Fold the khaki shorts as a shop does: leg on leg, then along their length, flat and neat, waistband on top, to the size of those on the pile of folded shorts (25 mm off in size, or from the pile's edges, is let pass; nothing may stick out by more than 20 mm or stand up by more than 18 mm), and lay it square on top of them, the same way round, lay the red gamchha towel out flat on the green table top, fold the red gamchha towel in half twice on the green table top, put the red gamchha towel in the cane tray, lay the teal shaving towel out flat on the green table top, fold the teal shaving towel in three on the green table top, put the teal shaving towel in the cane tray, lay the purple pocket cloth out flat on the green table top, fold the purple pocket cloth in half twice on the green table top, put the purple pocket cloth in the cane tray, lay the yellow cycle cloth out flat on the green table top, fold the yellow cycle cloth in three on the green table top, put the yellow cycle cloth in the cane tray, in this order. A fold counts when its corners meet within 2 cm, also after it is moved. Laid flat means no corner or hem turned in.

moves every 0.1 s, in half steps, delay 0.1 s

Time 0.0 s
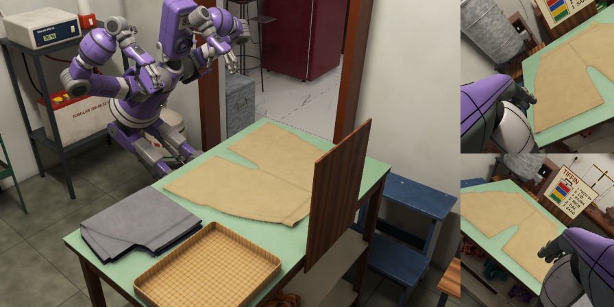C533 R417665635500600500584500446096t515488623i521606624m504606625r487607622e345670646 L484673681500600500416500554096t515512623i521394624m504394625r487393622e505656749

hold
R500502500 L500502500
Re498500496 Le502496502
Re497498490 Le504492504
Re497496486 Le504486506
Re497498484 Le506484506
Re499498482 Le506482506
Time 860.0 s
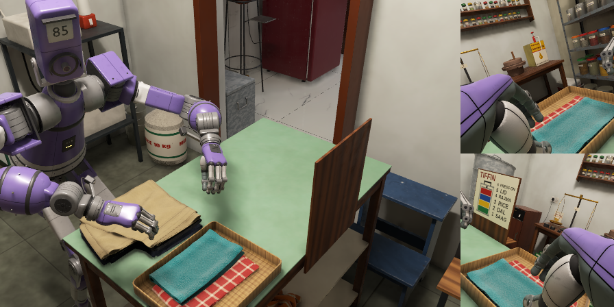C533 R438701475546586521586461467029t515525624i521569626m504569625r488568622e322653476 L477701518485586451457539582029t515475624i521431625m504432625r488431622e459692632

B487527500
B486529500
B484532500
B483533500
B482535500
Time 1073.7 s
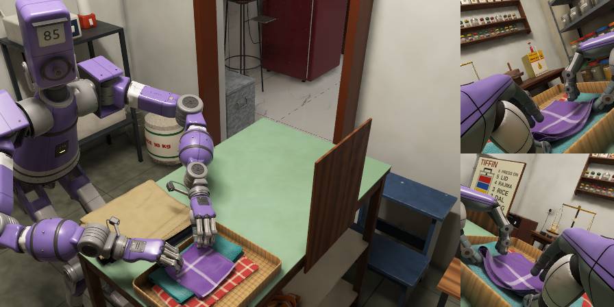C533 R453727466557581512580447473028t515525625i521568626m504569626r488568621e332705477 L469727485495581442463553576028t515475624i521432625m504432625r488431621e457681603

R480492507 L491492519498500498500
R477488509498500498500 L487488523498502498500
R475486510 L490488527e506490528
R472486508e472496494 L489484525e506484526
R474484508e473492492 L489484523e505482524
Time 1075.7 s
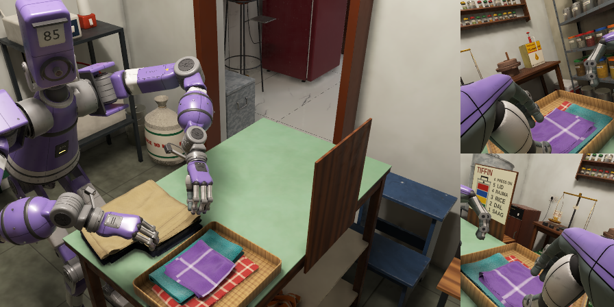C533 R438706468547586521586461467028t515525625i521568626m504569626r488568621e323695470 L466706499484586451457539581028t515475624i521432625m504432625r488431621e459648612

R500500500
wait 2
R504504498496496500500
R510508493490490499500
R515512489482484497500
R519516487478480497500
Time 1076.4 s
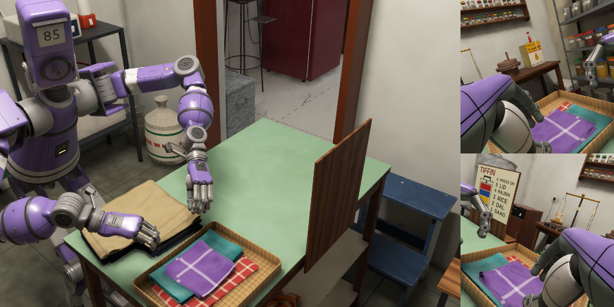C533 R439707467546587519587460473028t515525625i521568626m504569626r488568621e324694470 L466706499484586451457539582028t515475624i521432625m504432625r488431621e459648612

R521520487476478497500
R521522487476478497500
R521524489476480497500
R521526489476478497500
R525530488480476497500
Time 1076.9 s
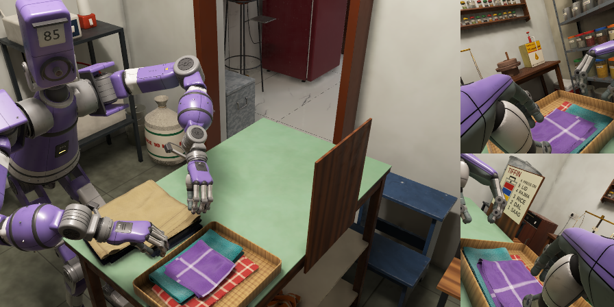C533 R444713463545589509589455499028t515525625i521568626m504569626r488568621e331695471 L466706499484586451457539582028t515475624i521432625m504432625r488431621e459648612

R525530486488476497500
R529532488494474494500
R533534490498472494500
R532538494500470494500
R524538499500474494500
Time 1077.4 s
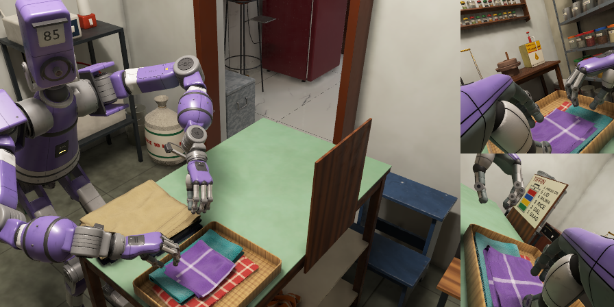C533 R452721461546588513584452523028t515525625i521568626m504569626r488568621e345697476 L466706499485586451457539582028t515475624i521432625m504432625r488431621e459648612

R516536503500480496500
R508526502500488500500
R502514500500494500500
hold
R500502500498500500500
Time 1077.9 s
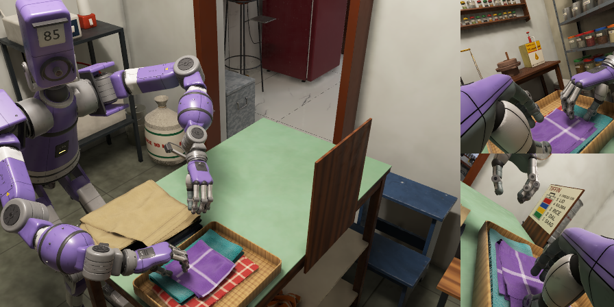C533 R455727461546586520579449534028t515525625i521568626m504569626r488568621e354696480 L466706499484586451457539582028t515475624i521432625m504432625r488431621e459648612

hold
hold
R500502500
R500506500
R500508500
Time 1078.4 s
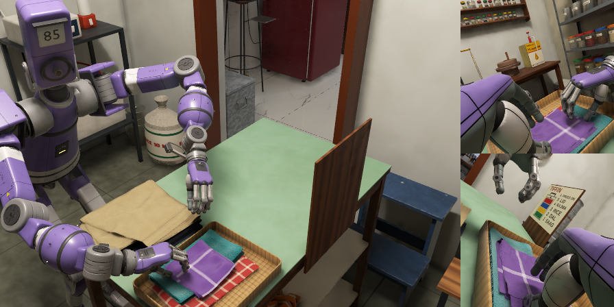C533 R455728461546587520579450534028t515525625i521568626m504569626r488568621e354696480 L466706499484586451457539582028t515475624i521432625m504432625r488431621e459648612

R502508502
hold
hold
hold
R498500500
R498500502
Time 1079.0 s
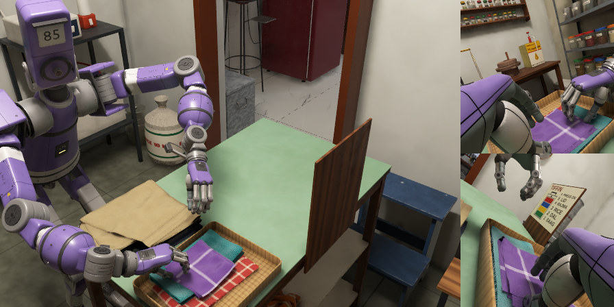C533 R455729461546587520579450534028t515525625i521568626m504569626r488568621e354697480 L466706499484586451457539582028t515475624i521432625m504432625r488431621e459648612

R498500506t499500500
R496502508
R496502506
R496502506
R496500506t501500500
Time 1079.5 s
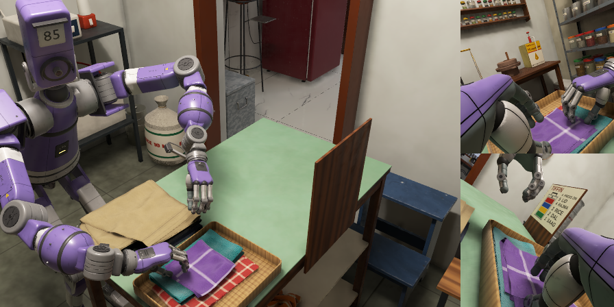C533 R455729463546587520579450534028t514526624i521568626m504569626r488568621e352698480 L466706499484586451457539582028t515475624i521432625m504432625r488431621e459648612

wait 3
Rt501499500
hold
R502500502
Rt501499500
R500500502
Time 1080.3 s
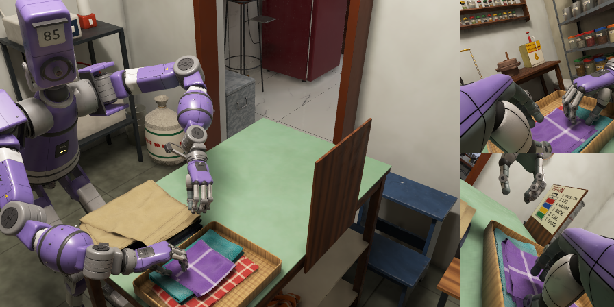C533 R454729464546587520579450534028t515525624i521568626m504569626r488568621e351699480 L466706499484586451457539582028t515475624i521432625m504432625r488431621e459648612

hold
hold
R500492498
R500480498
R496470496500506502500e483488485
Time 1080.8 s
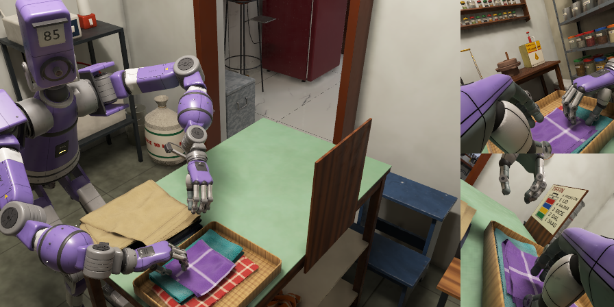C533 R454728464546587520579450534028t515525624i521568626m504569626r488568621e351698479 L466706499484586451457539582028t515475624i521432625m504432625r488431621e459648612

R490466495500512502500e467490480
R475468491500520504500
R464472494498526504500t499500500
R458476499498528504500
R458476503500528504500
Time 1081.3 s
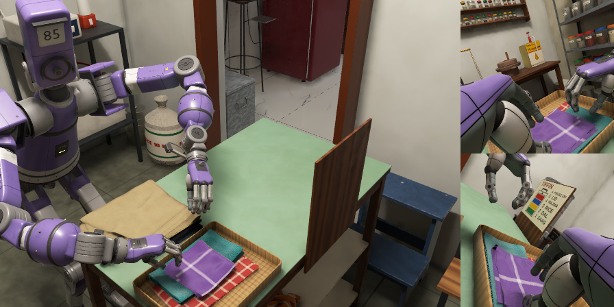C533 R449720462546588511585453522028t515525624i521568626m504569626r488568621e336697473 L466706499484586451457539582028t515475624i521432625m504432625r488431621e459648612

R468480506506526504500
R477482509512524503500
R485484511518522501500
R488484509520522501500
R490486507522522501500
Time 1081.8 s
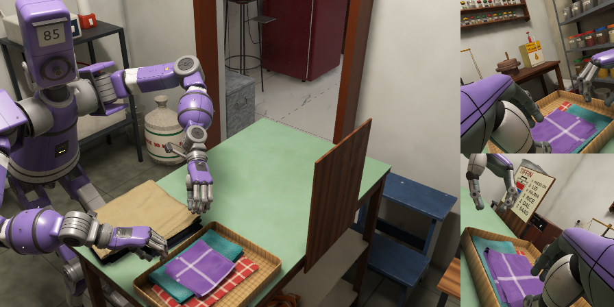C533 R442716464546588509589454499028t515525624i521568626m504569626r488568621e326695471 L466706499484586451457539582028t515475624i521432625m504432625r488431621e459648612

R490486507524520501500
R490488507524520501500
R492490504522520501500
R496494502518516499500
R498496500512512499500
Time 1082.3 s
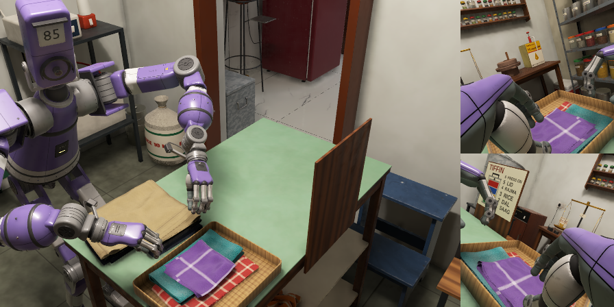C533 R440712466548586518586457474028t515525624i521568626m504569626r488568621e323696471 L466706499484586451457539582028t515475624i521432625m504432625r488431621e459648612

R498498500506506500500
hold
hold
hold
L498506496502498498500
L498512492502496494500
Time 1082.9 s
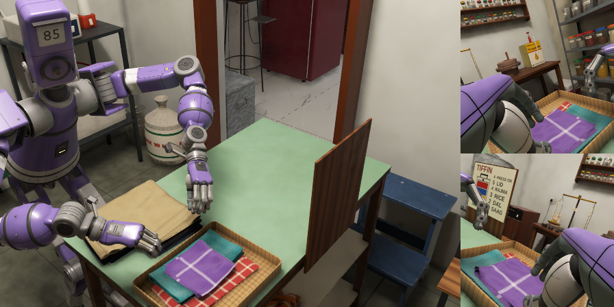C533 R439712466549585519585458469028t515525624i521568626m504569626r488568621e322696471 L466706499485586451457539581028t515475624i521432625m504432625r488431621e459648612

L497520488501492490500
L499526486501490486500
L499530484501488486500e503538488
L499526482499488486500
L499526480499488486500
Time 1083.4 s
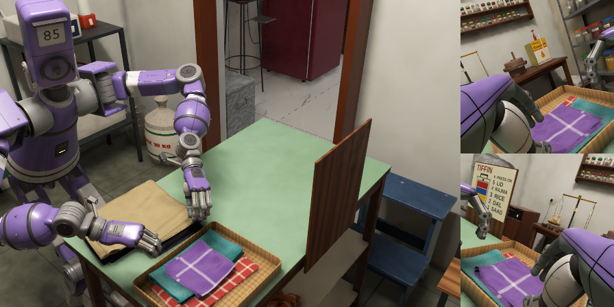C533 R439712466549585519585458469028t515525624i521568626m504569626r488568621e322695471 L466712496497587451455542579028t515475624i521432625m504432625r488431621e460657609

L499532482501486486500
L501528482503486484500
L501528482503486482500
L503526482503486482500
L503530482503486482500
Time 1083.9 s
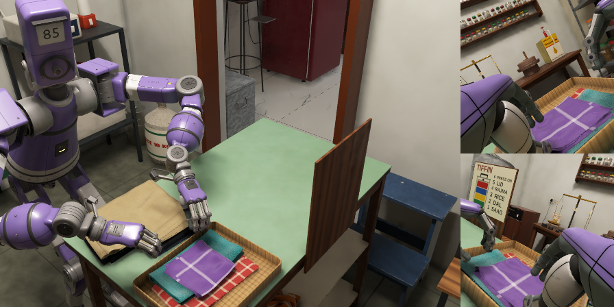C533 R439712466549585519585458469028t515525624i521568626m504569626r488568621e322695471 L467719491515587453452548574028t515475624i521432625m504432625r488431621e459666601

L505530484503488482500e492520458
L505528486503490486500
R500500500 L505522490
L504516494502498498500
L502510498
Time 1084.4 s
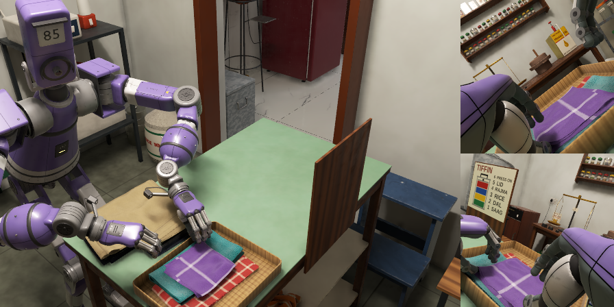C533 R439712466549585519585458469028t515525624i521568626m504569626r488568621e322696471 L468726487529586457452551571028t515475624i521432625m504432625r488431621e457670594

hold
L500502500
hold
hold
L502500498
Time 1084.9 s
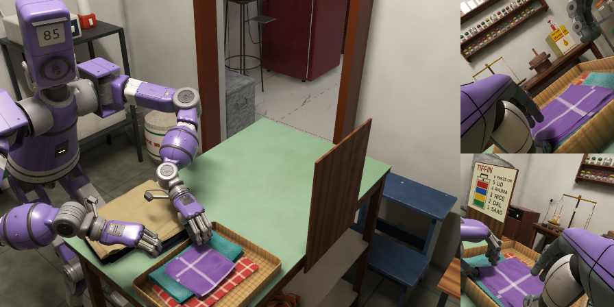C533 R439712466549585519585458469028t515525624i521568626m504569626r488568621e322696471 L469727487529586458452551571028t515475624i521432625m504432625r488431621e457670594

L504502496
L506504494
L508504494
L508502492
L508502492
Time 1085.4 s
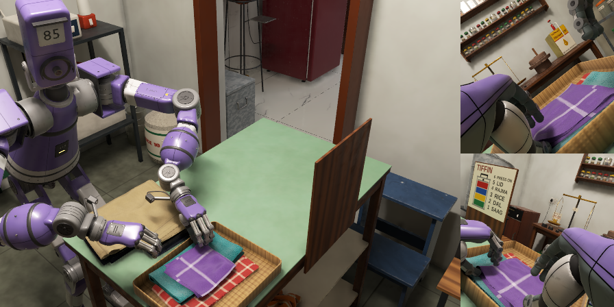C533 R439712466549585519585458469028t515525624i521568626m504569626r488568621e322696471 L470728486529586458452551571028t515475624i521432625m504432625r488431621e457671593

L506502492
L506502494
hold
hold
hold
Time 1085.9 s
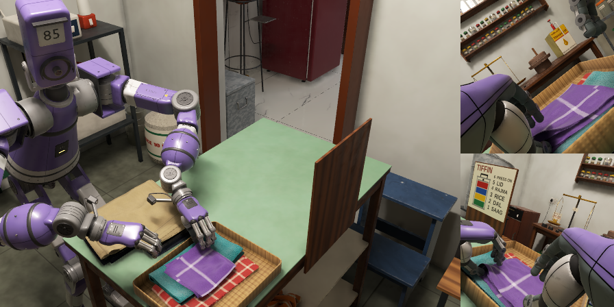C533 R439712466549585519585458469028t515525624i521568626m504569626r488568621e322696471 L471728484529586458452551571028t515475624i521432625m504432625r488431621e456671592

hold
L498498502
L498496502
L498494500
L498492500
L498492500
hold
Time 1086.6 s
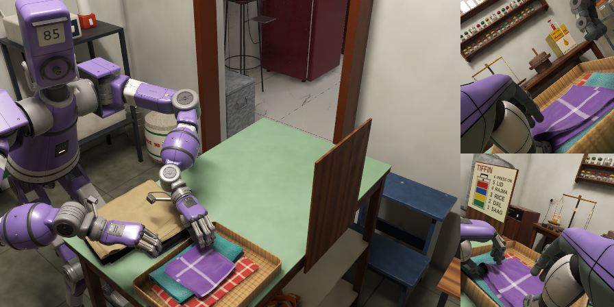C533 R439712466549585519585458469028t515525624i521568626m504569626r488568621e322696471 L471727485529586458452551571028t515475624i521432625m504432625r488431621e457670592

hold
hold
Lt500495500i500504500m500505500r500505500
L498502500
Li500504500m500505500r500505500
L498504502502500502500t500496500i500505500m500505500r500505500
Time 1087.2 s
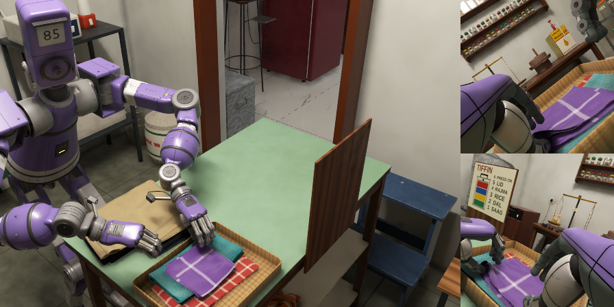C533 R439712466549585519585458469028t515525624i521568626m504569626r488568621e322696471 L470727485529586458452551571020t515471624i521436625m504436625r488436621e457670592

Lt500496500m500505500r500505500
L500504502t500496500i500505500m500505500r500505500
L500504502502500500500t500496500i500505500m500505500r500505500
L498504502502500502500t500496500i500505500m500505500r500505500
Lt500496500i500505500m500505500r500505500
